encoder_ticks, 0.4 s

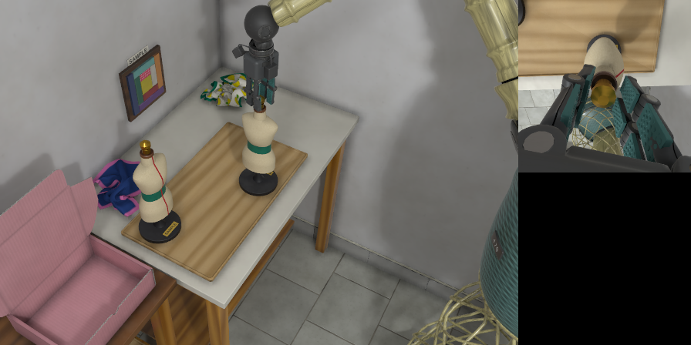R joints 151 41 8 99 -47 -60 -119, 719 -480 342, 0 0 -100, -73 -68 0, 35. Torso joints 713. Base. Camera 695 712 1276, 1 -70 -72, -100 -3 1
3763,2509,2144,3173,1511,1362,699,35,713,0,0,2048

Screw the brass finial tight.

3762,2510,2145,3171,1512,1361,694,19,713,0,0,2048
